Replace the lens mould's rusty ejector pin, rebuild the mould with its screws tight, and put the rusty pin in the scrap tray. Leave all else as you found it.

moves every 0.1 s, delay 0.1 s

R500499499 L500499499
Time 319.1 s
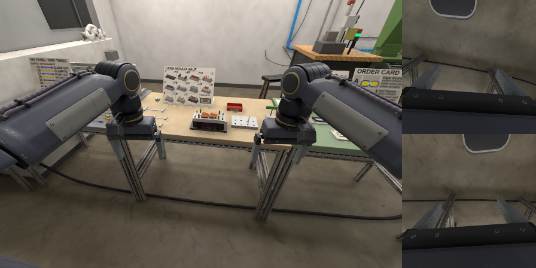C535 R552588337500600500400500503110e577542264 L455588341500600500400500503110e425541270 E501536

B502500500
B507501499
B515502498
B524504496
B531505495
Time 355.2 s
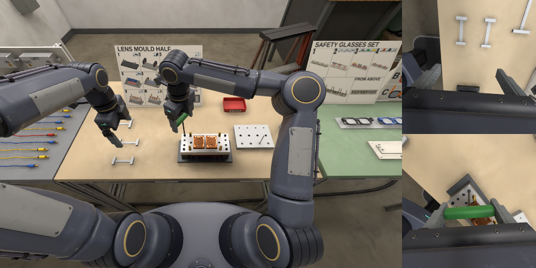C554 R481624351500600500554500584083e556570328 L429623339500600500500500600110e420537266 E500555

R501496499
R501494499500504500500
R501494499501524500500
R501497498501546500500e498491493
R501498498500559500500
R500499499500561500500
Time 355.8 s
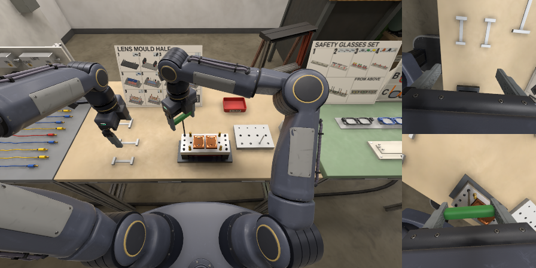C554 R482623351500600500584500553083e556566325 L429623339500600500500500600110e420537266 E500555

R500499500500562500500
R500499499501561500500
R501499499500561500500e497489491
R501499499500560500500
R502499500500562500500
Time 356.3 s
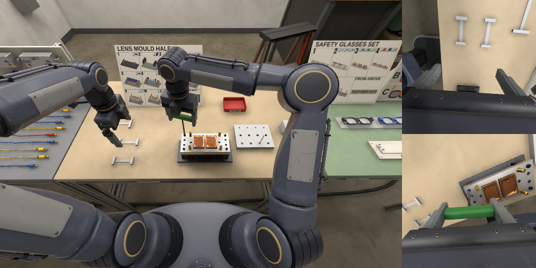C554 R482623351500600500587500450083e553559320 L429623339500600500500500600110e420537266 E500555

R501499499501562500500
R501499498500561500500
R501499499500561500500e494491491
R501499500500561500500
R501499499500561500500
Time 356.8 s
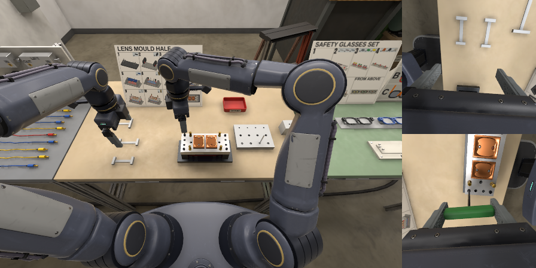C554 R482623351500600500495500400083e550553314 L429623339500600500500500600110e420537266 E500555

R501499498500562500500
R501499498501561500500
R501499499500561500500e493493491
R501499499500560500500
R501499499500561500500
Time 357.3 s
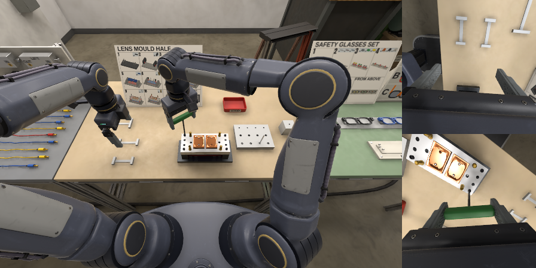C554 R482623351500600500414500450083e546549309 L429623339500600500500500600110e420537266 E500555

R501499498501562500500
R501499498501561500500
R501499499500561500500
R500499499500561500500
R500499499501557500500e492496493
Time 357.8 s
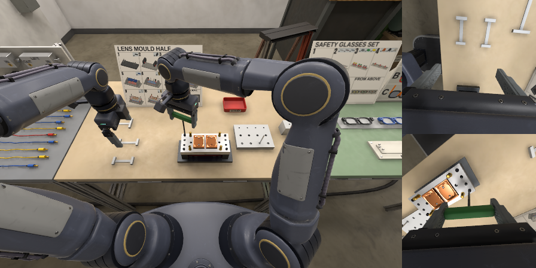C554 R482623351500600500422501563083e540545302 L429623339500600500500500600110e420537266 E500555

R501500499501536500500
R501501499500515501500
R501502499
R501503499500500500500
hold
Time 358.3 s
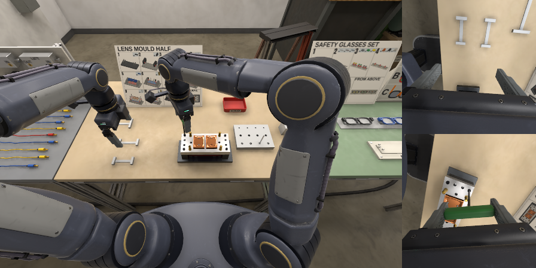C554 R482624351500600500456500590083e539544301 L429623339500600500500500600110e420537266 E500555

R501502499500497500500
R501501499500477500500
R501500499500455500500
R502500499500443500500
R502500499500441500500
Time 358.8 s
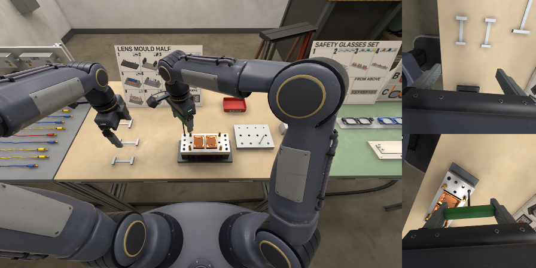C554 R482624351500600500423500564083e542546304 L429623339500600500500500600110e420537266 E500555

R502500499500441500500
R501500499500440499500
R501500499500440499500
R501500499500440500500e510510513
R502500499500441500500
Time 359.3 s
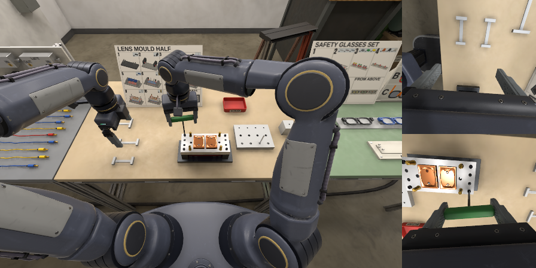C554 R482624351500600500407500464083e546549309 L429623339500600500500500600110e420537266 E500555

R501500499500441500500
R501500499500441499500
R501500499500441499500
R501500499500440500500
R501499499500441500500e508513514
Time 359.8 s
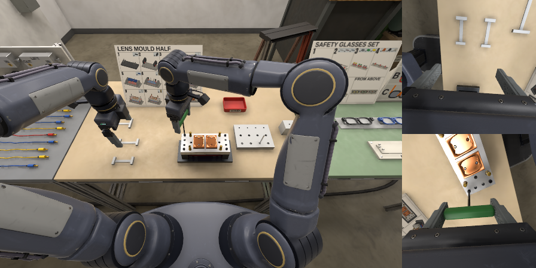C554 R482624351500600500476500403083e550553313 L429623339500600500500500600110e420537266 E500555

R501499499500440500500
R501499499500441500500
R501499499500442500500
R501499499500440500500
R501499499500441500500
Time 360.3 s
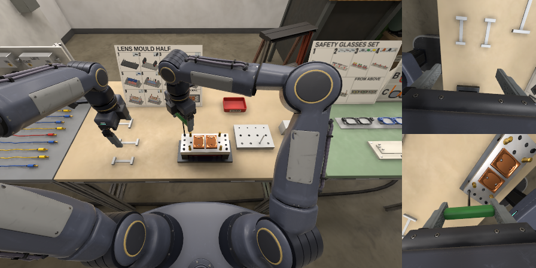C554 R482624351500600500580500440083e554560320 L429623339500600500500500600110e420537266 E500555

R501499499500441500500e504515512
R501499499500440500500
R501499499500440500500
R501499499500441500500
R501500498500444500500e503514510
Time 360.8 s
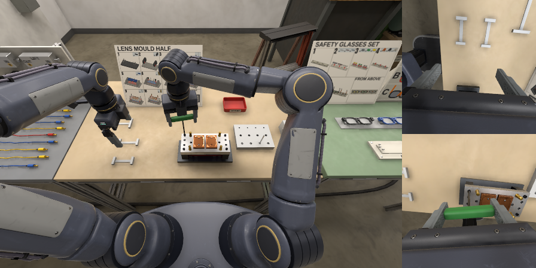C554 R482624351500600500595500530083e556565324 L429623339500600500500500600110e420537266 E500555

R501500499500464500500
hold
R501499499500498500500
hold
hold
R501490499500515500500
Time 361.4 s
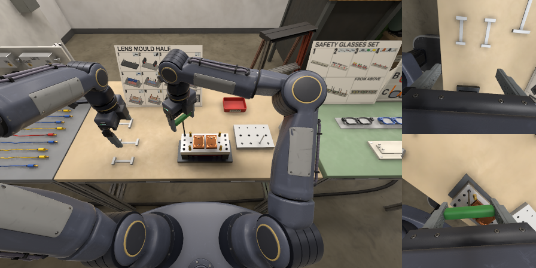C554 R482624351500600500567500575083e556569327 L429623339500600500500500600110e420537266 E500555

R501482498500532500500
R501480497501546500500
R500485496501554500500e496485488
R500490495500558500500
R501494493500559500500
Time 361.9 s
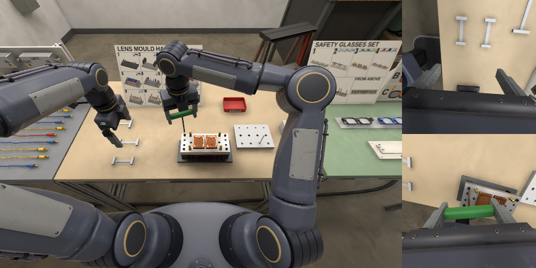C554 R482617350500600500599500514083e555561321 L429623339500600500500500600110e420537266 E500555

R501496492500560500500
R501498491500559500500
R501499492500558500500e497488488
R501499491500558500500e498488489
R501499491500560500500e497488487
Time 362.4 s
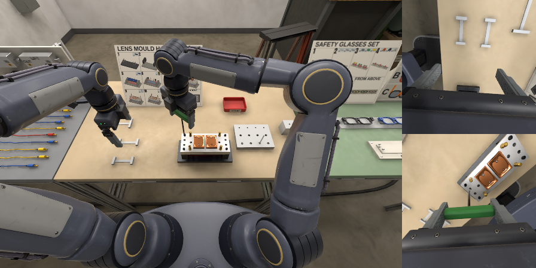C554 R482616346500600500561500420083e553553314 L429623339500600500500500600110e420537266 E500555

R501499491500560500500
R501500491500560500500
R501499491500559500500
R501499491500560500500
R501499491500560500500
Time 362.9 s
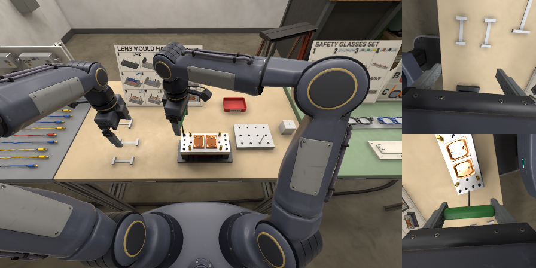C554 R482616343500600500469500405083e551548308 L429623339500600500500500600110e420537266 E500555

R501499491500560500500
R501499492500559500500e496492488
R501499491500560500500e496492488
R501499491500558500500e495492487
R500499491501558500500e495492486
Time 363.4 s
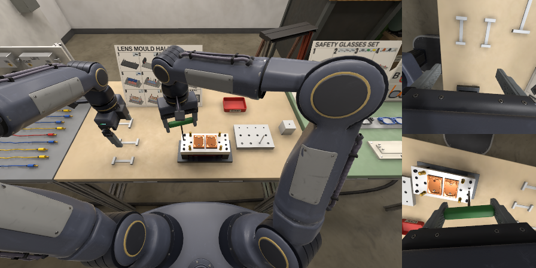C554 R482616338500600499400500492083e548542299 L429623339500600500500500600110e420537266 E500555

R501499492501555500500
R501501493500551500500
R501502494500545500500
R501504494500537500500
R501506495500530500500
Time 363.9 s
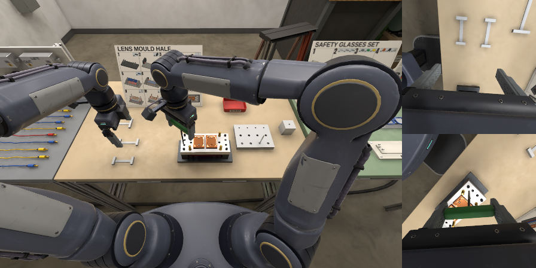C554 R482617335501600500432501573083e545539293 L429623339500600500500500600110e420537266 E500555

R501504497501518500500
hold
hold
R501500499500500501500
hold
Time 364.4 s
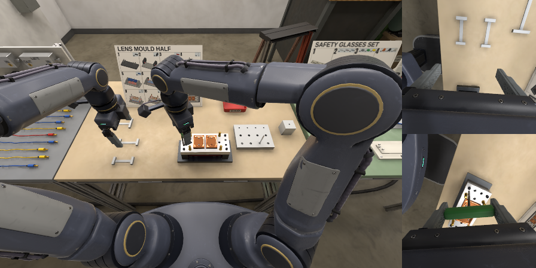C554 R482618334500600500449500586083e545539292 L429623339500600500500500600110e420537266 E500555

hold
R500509499500501500500
R500517499500503500500
R500515499
R500507499
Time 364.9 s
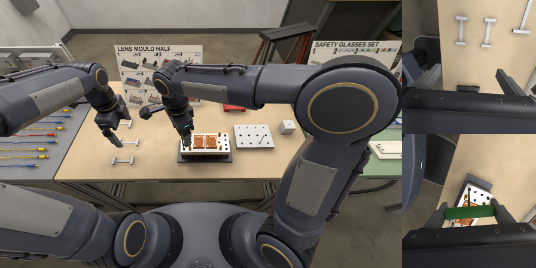C554 R482623334500600500452500588083e544539293 L429623339500600500500500600110e420537266 E500555

R501503499
R501502499
R501502499
R501502499500496500500
R501501499500476500500
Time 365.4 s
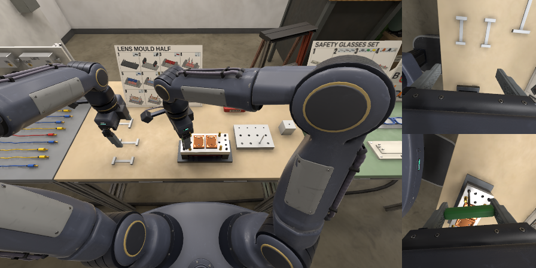C554 R482625334500600500452500588083e543540293 L429623339500600500500500600110e420537266 E500555

R501500499500453500500
R501500499500441500500
R501500499500439500500
R501500498500438500500e510508515
R501500498500438500500
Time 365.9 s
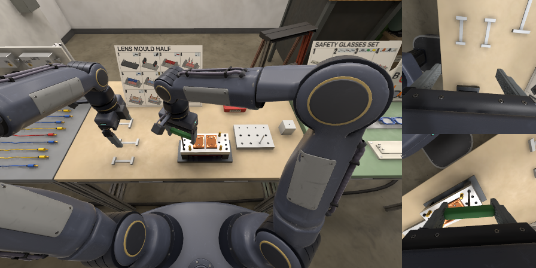C554 R482625334500600500405500530083e546541297 L429623339500600500500500600110e420537266 E500555

R501500499499439500500
R501500499499439500500
R501500499499439500500
R501500498500440500500
R501500498500439500500e508512515
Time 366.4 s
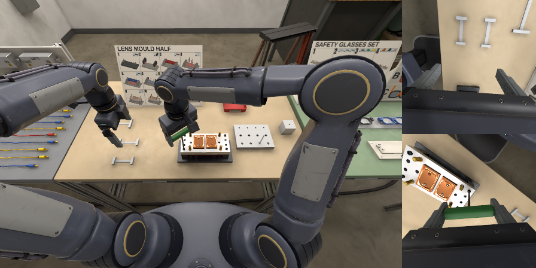C554 R482625334500600500438500421083e552546305 L429623339500600500500500600110e420537266 E500555

R501500498500439500500
R501500499499440500500
R501500499499440500500
R501500499500438500500
R501500499500438500500e507515517
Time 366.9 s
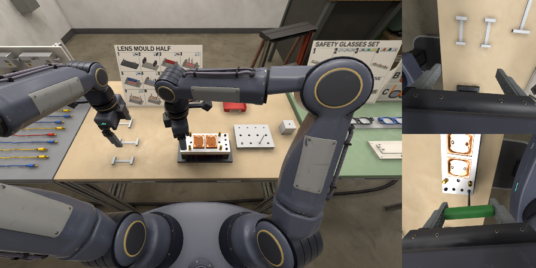C554 R482625334500600500531500405083e555551311 L429623339500600500500500600110e420537266 E500555

R501500499500440500500
R501500499500439500500
R501500499500439500500
R501500499500439500500e503519517
R501500499500439500500
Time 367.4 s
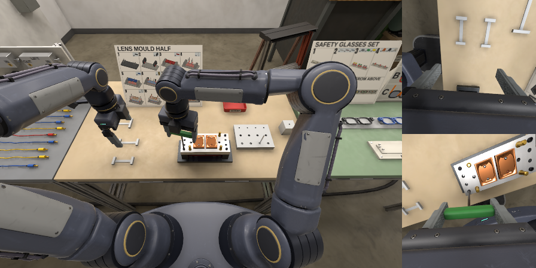C554 R482625334500600500600500495083e559560320 L429623339500600500500500600110e420537266 E500555

R501500499500438500500
R501500499500439500500
R501500499500442500500e500519514
R501500499500463500500
R501500499500485500500
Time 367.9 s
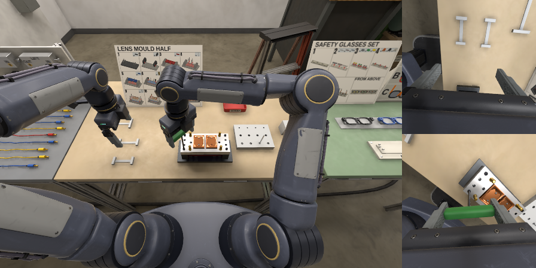C554 R482625334500600500555500584083e560569327 L429623339500600500500500600110e420537266 E500555

hold
hold
R500497499
R500494499500504500500
R501493499500524500500
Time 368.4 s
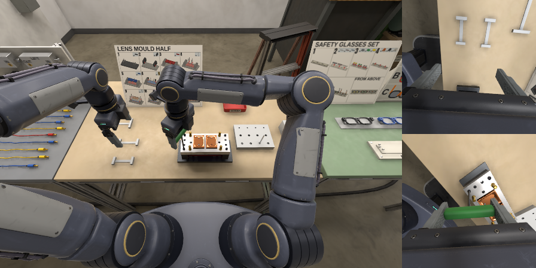C554 R482624334500600500550500586083e560569327 L429623339500600500500500600110e420537266 E500555

R501496499500547500500
R501499499500559500500e498484488
R500499499500560500500
R501499499500560500500
R501499499500561500500
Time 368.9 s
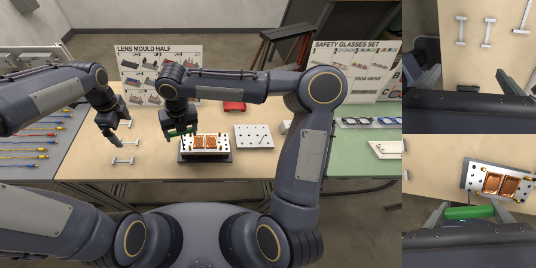C554 R482623334500600500600500507083e558560320 L429623339500600500500500600110e420537266 E500555

R501499499500561500500e495485487
R501499499500562499500
R501499499500561499500
R501499498501560500500
R501499498501561500500e495489487
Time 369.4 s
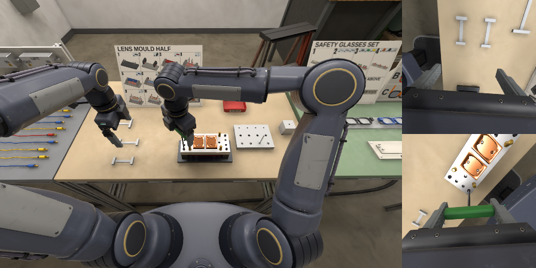C554 R482623334500600500552500414083e556552312 L429623339500600500500500600110e420537266 E500555

R501499499500561500500
R501499500500561500500
R501499499500561500500
R501499498500562500500
R500499498500561500500
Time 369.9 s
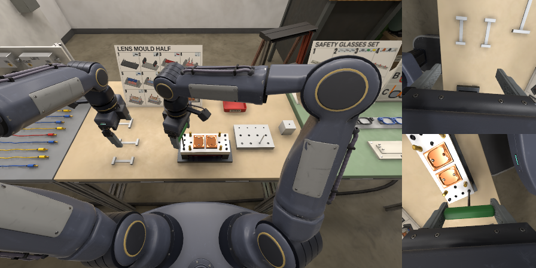C554 R482623334500600500447500415083e552546305 L429623339500600500500500600110e420537266 E500555

R500499499501561500500
R500499499501560500500
R501500499500562500500e494494490
R501500499500561500500
R501499499500560500500
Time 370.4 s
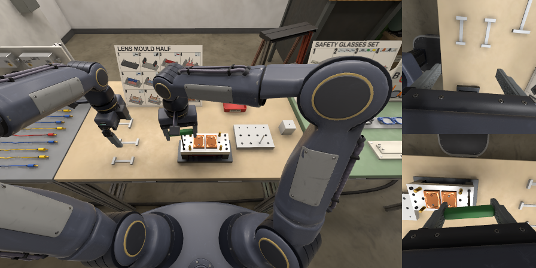C554 R482623334500600500400500496083e548543300 L429623339500600500500500600110e420537266 E500555

R500499498501562500500
R501499499501562500500
R501499499501557500500
R501500500500537501500
R501501499
